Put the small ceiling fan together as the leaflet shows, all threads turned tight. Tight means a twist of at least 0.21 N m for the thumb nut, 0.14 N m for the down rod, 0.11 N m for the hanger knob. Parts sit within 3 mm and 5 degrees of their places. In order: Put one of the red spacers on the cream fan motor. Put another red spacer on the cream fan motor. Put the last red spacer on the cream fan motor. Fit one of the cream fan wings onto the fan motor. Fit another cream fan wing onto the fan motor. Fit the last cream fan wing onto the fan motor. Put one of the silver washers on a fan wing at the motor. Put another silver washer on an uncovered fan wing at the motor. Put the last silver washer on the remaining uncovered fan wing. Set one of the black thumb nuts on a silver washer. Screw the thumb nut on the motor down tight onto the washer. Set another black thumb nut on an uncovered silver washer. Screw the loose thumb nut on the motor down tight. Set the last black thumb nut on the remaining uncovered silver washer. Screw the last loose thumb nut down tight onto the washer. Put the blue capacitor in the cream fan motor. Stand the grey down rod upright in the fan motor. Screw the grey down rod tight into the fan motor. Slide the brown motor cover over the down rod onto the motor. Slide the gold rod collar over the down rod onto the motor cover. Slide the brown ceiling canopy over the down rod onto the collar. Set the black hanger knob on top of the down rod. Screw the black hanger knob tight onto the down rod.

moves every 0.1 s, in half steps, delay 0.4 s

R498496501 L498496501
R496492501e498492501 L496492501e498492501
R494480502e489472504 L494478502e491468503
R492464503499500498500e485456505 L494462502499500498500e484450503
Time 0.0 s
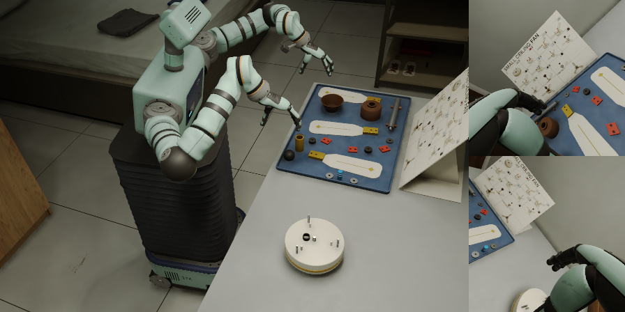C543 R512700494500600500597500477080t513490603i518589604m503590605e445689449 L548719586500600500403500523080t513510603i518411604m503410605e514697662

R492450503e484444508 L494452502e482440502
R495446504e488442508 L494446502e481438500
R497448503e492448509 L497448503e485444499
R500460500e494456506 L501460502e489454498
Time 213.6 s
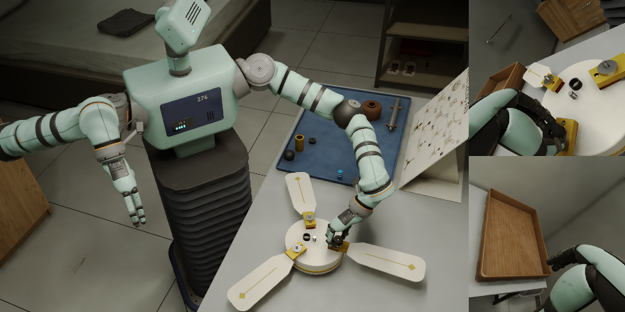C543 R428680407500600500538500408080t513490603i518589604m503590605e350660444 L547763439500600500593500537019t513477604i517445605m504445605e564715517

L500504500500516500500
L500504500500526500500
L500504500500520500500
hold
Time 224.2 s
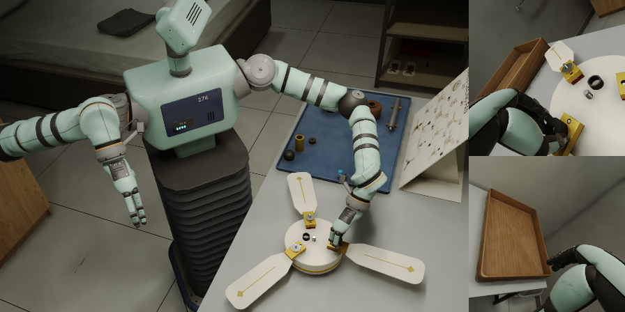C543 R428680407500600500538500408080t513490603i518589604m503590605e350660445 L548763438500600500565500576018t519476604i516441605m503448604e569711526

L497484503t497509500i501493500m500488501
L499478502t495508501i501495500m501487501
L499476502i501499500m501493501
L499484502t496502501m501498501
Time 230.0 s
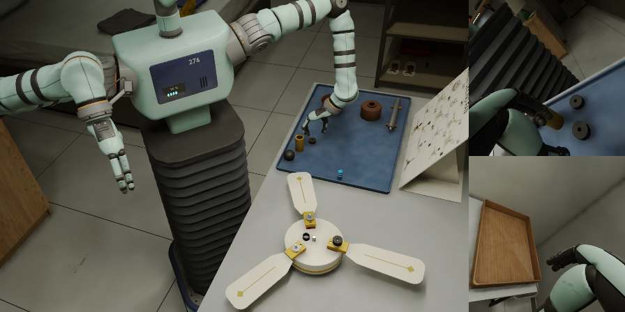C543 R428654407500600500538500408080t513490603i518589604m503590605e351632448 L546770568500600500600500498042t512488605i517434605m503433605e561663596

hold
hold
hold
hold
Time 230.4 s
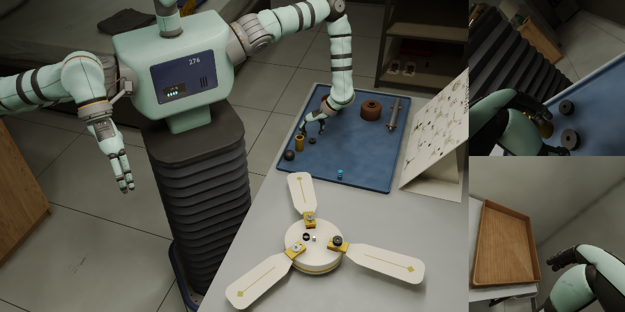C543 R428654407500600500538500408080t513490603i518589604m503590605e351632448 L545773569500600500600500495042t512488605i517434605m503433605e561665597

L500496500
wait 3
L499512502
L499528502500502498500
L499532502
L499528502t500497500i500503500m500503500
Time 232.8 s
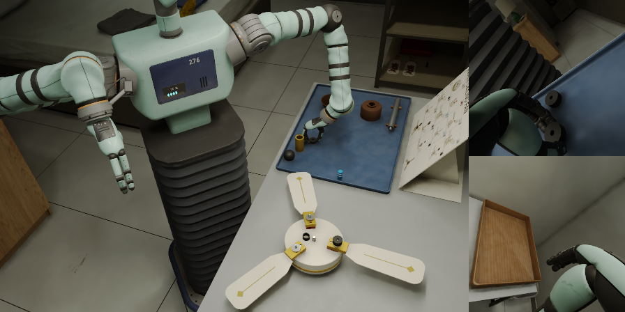C543 R428654407500600500538500408080t513490603i518589604m503590605e351632448 L545782569501600500600499494021t512479604i518446606m503446605e559674598

L498474500t503484496
L498478500i499513496
L498486500t503483495
hold
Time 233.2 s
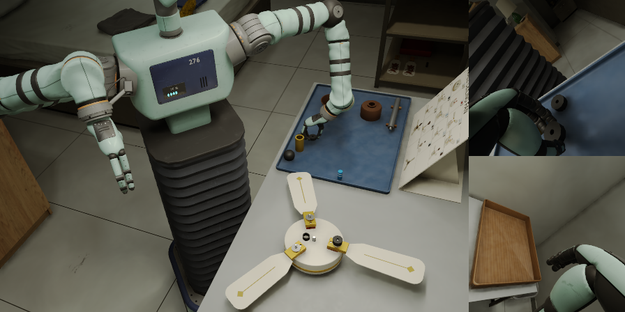C543 R428654407500600500538500408080t513490603i518589604m503590605e351632448 L545777570501600500600499495019t512478604i518445606m503447605e560668598

Lt502482495i499514495m501504498
hold
L500494500500498500500t503481495m500505498
L502478491500494500500t503481494
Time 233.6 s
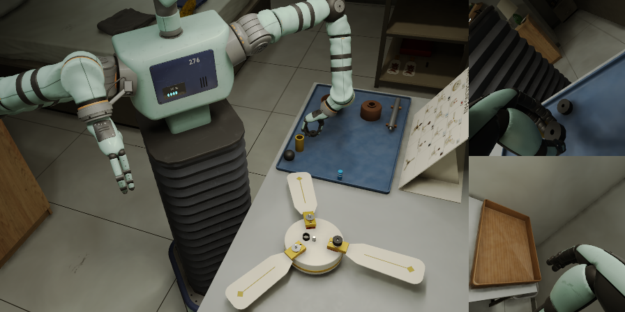C543 R428654407500600500538500408080t513490603i518589604m503590605e351632448 L545773569501600500600499495019t512478604i518446606m503447605e561665597

L503462479500490500500t503480494i498514495
L506456454500484500500i498515495
L508456430500480500500
L510460409500478500500t503479493
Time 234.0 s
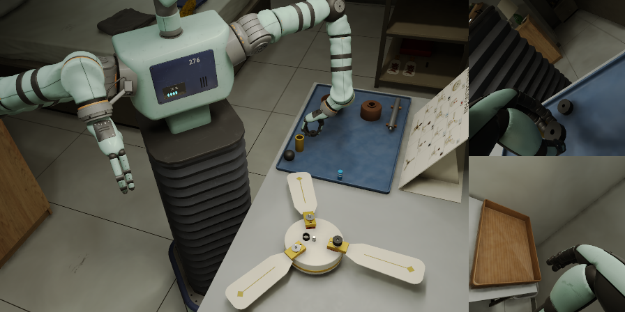C543 R428654407500600500538500408080t513490603i518589604m503590605e351632448 L545773569501600500600499496019t512478605i519446606m503447605e561663596

L510466393500474500500t502479493
L504472384500474500500
L497474384498474500500
L493478382498474500500
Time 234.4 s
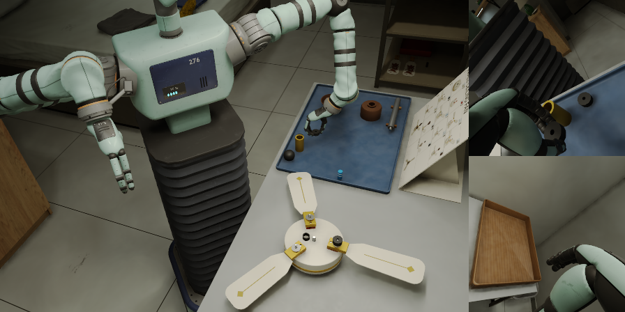C543 R428654407500600500538500408080t513490603i518589604m503590605e351632448 L547764557501600501600499508019t513478605i517446606m503448605e563658591

L489480381498474500500e514552462
L484482380498474500500e514550454
L480482381498474500500
L475484383498476500500
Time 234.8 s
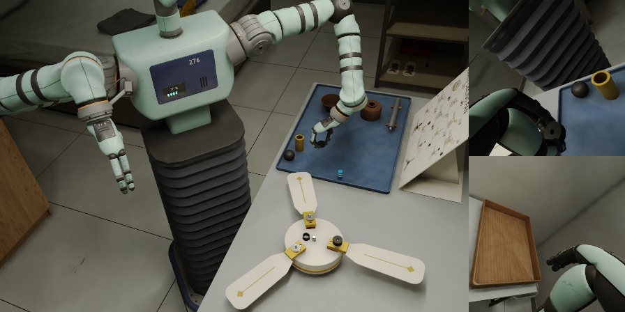C543 R429654407500600500538500408080t513490603i518589604m503590605e351632448 L548758532501600501596499528019t513478604i517445606m503447605e566667587

L471486384498476500500t501480493i500517494m501505498
L467488385498474500500
L463490387498474500500
L459494395498476499500
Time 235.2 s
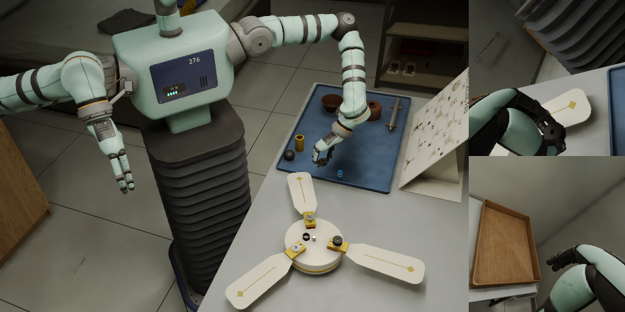C543 R429654407500600500538500408080t513490603i518589604m503590605e351632448 L545755505500600501589500546019t513478604i517445606m503447605e568678575

L459500405498476499500
L463508422498480500500
L470514441498484500500
L479520464498488499500
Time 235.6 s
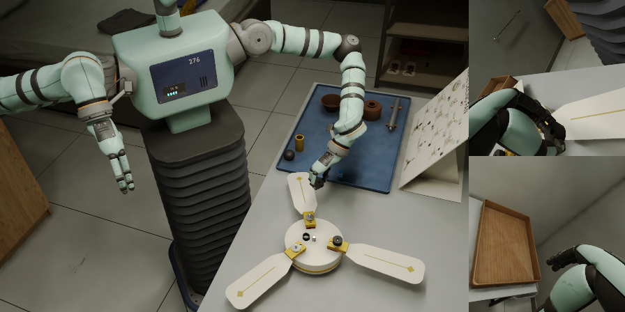C543 R428654407500600500538500408080t513490603i518589604m503590605e350632448 L538753480499600501579500562019t512478604i518446606m503447605e568688558

L488522484498492499500
L495514497498496500500
L499504502
hold
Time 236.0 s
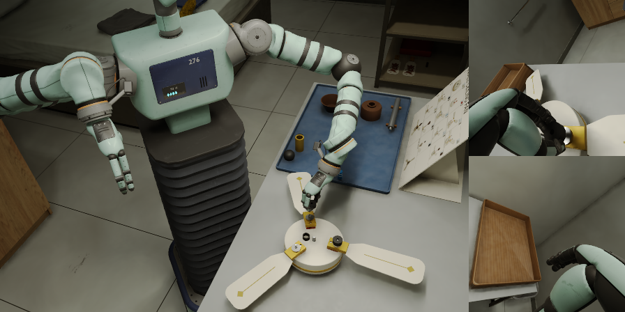C543 R428654407500600500538500408080t513490603i518589604m503590605e350632448 L530755463499600501570500572019t512478604i518446606m503447605e565695546

hold
L499498504
L501498506
L501498506
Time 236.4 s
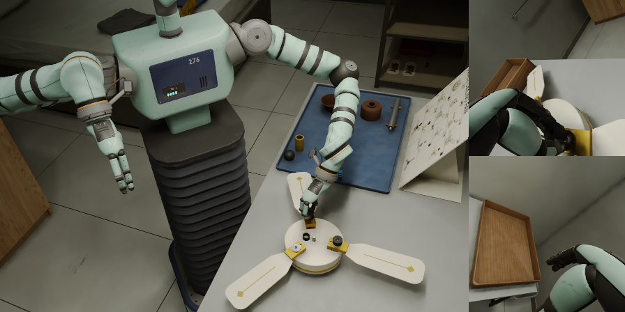C543 R428654407500600500538500408080t513490603i518589604m503590605e350632448 L529758462499600500568501574019t512478604i518446606m503447605e564696546

hold
L499500504
L499500502
L498500500
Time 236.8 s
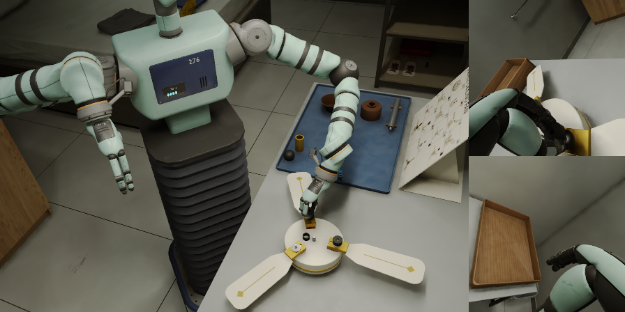C543 R428654407500600500538500408080t513490603i518589604m503590605e350632448 L530759463499600500568501574019t512478604i518446606m503447605e564696547

L500500498
L500500498
L498500499
L498500500
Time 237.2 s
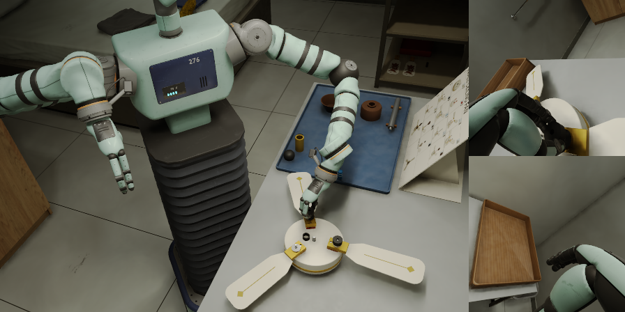C543 R428654407500600500538500408080t513490603i518589604m503590605e350632448 L530759463499600500568501574019t512478604i518446606m503447605e564697547

L499502502
L499502502
L499502502
L499502502
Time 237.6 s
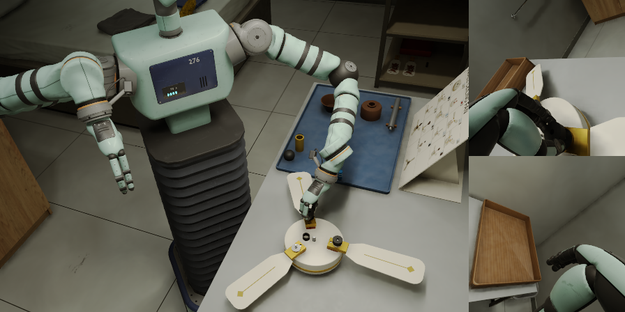C543 R428654407500600500538500408080t513490603i518589604m503590605e350632448 L530760462499600500568501574019t512478604i518446606m503447605e564697546

L499502502
hold
L499498502
hold
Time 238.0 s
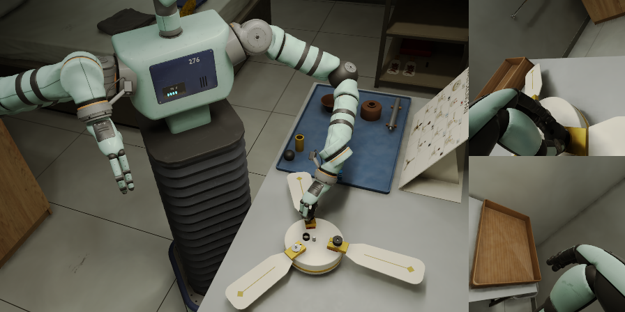C543 R428654407500600500538500408080t513490603i518589604m503590605e350632448 L530761462499600500568501574019t512478604i518446606m503447605e564698546

Lt504479494
hold
L499502502
L499504502
L499504502
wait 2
L499504502500542500500t502489498i500508498m500502500
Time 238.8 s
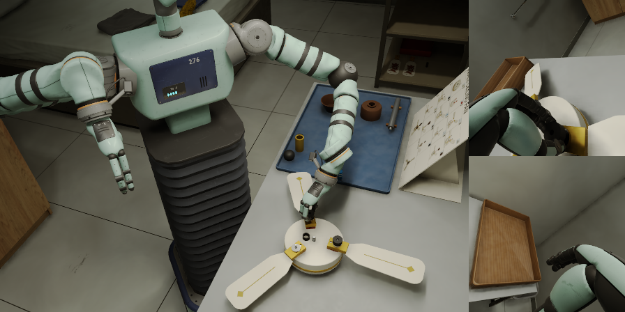C543 R428654407500600500538500408080t513490603i518589604m503590605e350632448 L530761462499600500568501574019t512478604i518446606m503447605e563698546

L499504502501586498500t500499500i500500501m500500501
L499504502500604500500t499500500i500499500m500499500
L499504502500606500500i500501500
L499500502500604500500t500499500m500501499
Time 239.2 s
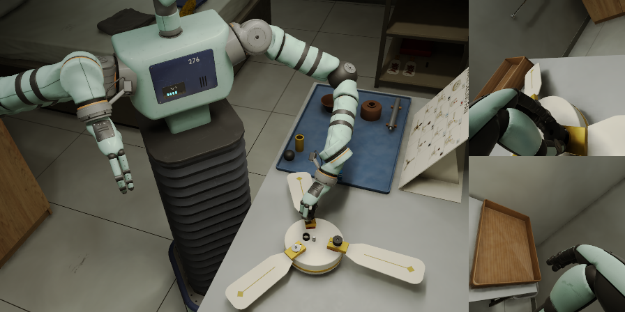C543 R428654407500600500538500408080t513490603i518589604m503590605e350632448 L530762462499600500571501571019t512478604i517446606m503447604e563698544

L499496502502604500500
L499496502502604500500i500502499
L499496502500604498500i500503499
L500496500500604498500t499498499
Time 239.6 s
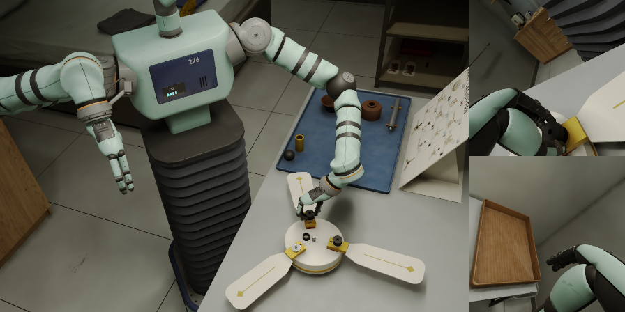C543 R428654406500600500538500408080t513490603i518589604m503590605e350632448 L530762462499600500600501502022t512480605i518444606m503446605e558699527

L500498502501604498500
L500496502501604498500t499497499
L500496500500604498500i499504499
L500498500500602498500t501495499i500506498e485496481
